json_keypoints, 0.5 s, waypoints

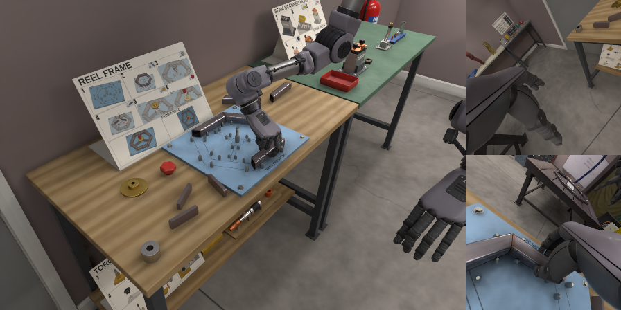R 402 -197 892, 1 0 -100, -31 95 0, 27, tips 15 25 124, 22 67 125, 5 67 126, -12 42 56, -28 39 51. L 416 312 1035, 0 0 -100, -100 0 0, 96, tips 15 12 123, 26 -105 124, 5 -106 125, -16 -106 122, -40 -102 103. Base. Camera 951 479 1546, -42 -67 -62, -85 52 1
{"right": {"points": [401.4, -197.7, 1012.0, 409.4, -219.5, 892.0, 394.6, -174.9, 892.1], "thumb": [14.5, 25.2, 124.3], "index": [22.3, 67.3, 125.4], "middle": [5.0, 67.2, 125.7], "ring": [-11.7, 41.9, 56.0], "little": [-27.6, 39.3, 51.3]}, "left": {"points": [415.9, 312.4, 1154.8, 357.9, 312.4, 1034.8, 473.9, 312.4, 1034.8], "thumb": [15.0, 12.0, 123.1], "index": [25.9, -105.4, 124.4], "middle": [5.0, -106.2, 125.3], "ring": [-16.1, -106.3, 121.7], "little": [-39.7, -102.0, 103.2]}, "base": [0.0, 0.0, 0.000]}

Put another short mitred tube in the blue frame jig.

{"right": {"points": [398.2, -200.3, 1021.5, 407.8, -227.4, 901.4, 389.7, -172.5, 901.5], "thumb": [14.5, 19.7, 124.0], "index": [22.4, 73.2, 125.5], "middle": [5.0, 73.0, 125.7], "ring": [-11.6, 40.4, 60.7], "little": [-27.5, 38.0, 56.0]}, "left": {"points": [415.9, 312.2, 1154.8, 357.9, 312.3, 1034.8, 473.9, 312.3, 1034.8]}, "base": [0.1, 0.1, 0.000]}
